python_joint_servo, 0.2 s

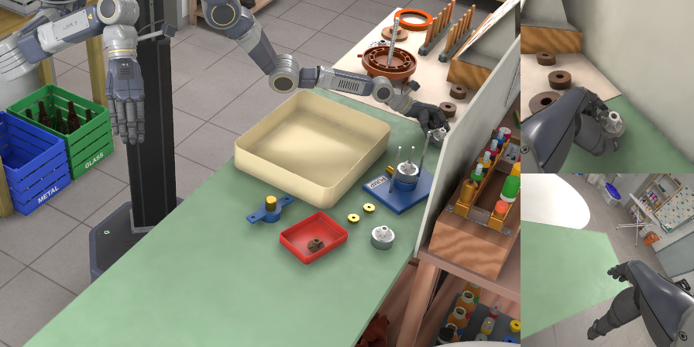R joints 17 99 -61 77 60 -100 52, 573 -55 394, 0 0 -100, 100 0 0, 96, tips 15 -12 123, 21 106 124, 4 106 125, -13 107 122, -28 104 102. L joints 87 44 -17 37 23 -21 50, 258 872 27, 68 35 -64, 46 -89 0, 34, tips 15 -13 124, 15 -79 125, 7 -44 70, -10 -41 62, -21 -40 56. Torso joints 594. Base. Camera 1816 -83 1268, -75 19 -64, 21 98 5
right.servo_j([0.298, 1.735, -1.067, 1.349, 1.055, -1.741, 0.905])
right.gripper.move(0.096)
right.move_thumb(0.015, -0.012, 0.123)
right.move_index(0.021, 0.106, 0.124)
right.move_middle(0.004, 0.106, 0.125)
right.move_ring(-0.013, 0.107, 0.122)
right.move_little(-0.028, 0.104, 0.102)
left.servo_j([1.514, 0.763, -0.291, 0.651, 0.410, -0.373, 0.870])
left.gripper.move(0.034)
left.move_thumb(0.015, -0.013, 0.124)
left.move_index(0.015, -0.079, 0.125)
left.move_middle(0.007, -0.044, 0.070)
left.move_ring(-0.010, -0.041, 0.062)
left.move_little(-0.021, -0.040, 0.056)
torso.move(0.594)
base.move(0.000, 0.000, 0.000)

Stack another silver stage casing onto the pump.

right.servo_j([0.300, 1.734, -1.066, 1.351, 1.056, -1.741, 0.905])
left.servo_j([1.515, 0.751, -0.271, 0.738, 0.353, -0.444, 0.914])
left.gripper.move(0.019)
left.move_thumb(0.017, -0.043, 0.118)
left.move_index(0.018, -0.050, 0.118)
left.move_middle(0.007, -0.044, 0.067)
left.move_ring(-0.010, -0.041, 0.059)
left.move_little(-0.020, -0.040, 0.055)
